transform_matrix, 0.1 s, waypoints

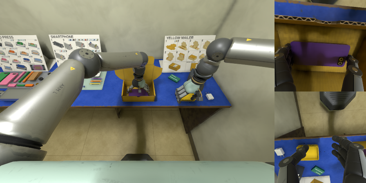R 468 -288 142, 0 0 -100, -2 100 0, 64, tips 0 -42 145, 23 41 146, 0 40 146, -23 40 146. L 611 -10 15, 0 1 -100, 0 100 1, 126, tips 0 81 142, 23 -82 141, 0 -82 142, -23 -82 142. Base. Head 0 52. Camera 130 -2 641, 61 0 -79, 0 -100 0
right matrix: -1.000 -0.017 -0.002 0.468 -0.017 1.000 0.003 -0.288 0.002 0.003 -1.000 0.142; gripper: 0.064; thumb: 0.000 -0.042 0.145; index: 0.023 0.041 0.146; middle: 0.000 0.040 0.146; ring: -0.023 0.040 0.146
left matrix: -1.000 0.000 0.000 0.611 0.000 1.000 0.007 -0.010 0.000 0.007 -1.000 0.015; gripper: 0.126; thumb: 0.000 0.081 0.142; index: 0.023 -0.082 0.141; middle: 0.000 -0.082 0.142; ring: -0.023 -0.082 0.142
base: 0.000 0.000 0.000
head: 0.001 0.907

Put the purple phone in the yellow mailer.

right matrix: -1.000 -0.018 -0.002 0.468 -0.018 1.000 0.003 -0.288 0.002 0.003 -1.000 0.142; gripper: 0.065; thumb: 0.000 -0.042 0.144; index: 0.023 0.040 0.146; ring: -0.023 0.041 0.146
left matrix: -1.000 0.000 0.001 0.611 0.000 1.000 0.006 -0.010 -0.001 0.006 -1.000 0.013; thumb: 0.000 0.083 0.140; index: 0.023 -0.084 0.140; middle: 0.000 -0.084 0.140; ring: -0.023 -0.084 0.140
head: 0.004 0.907
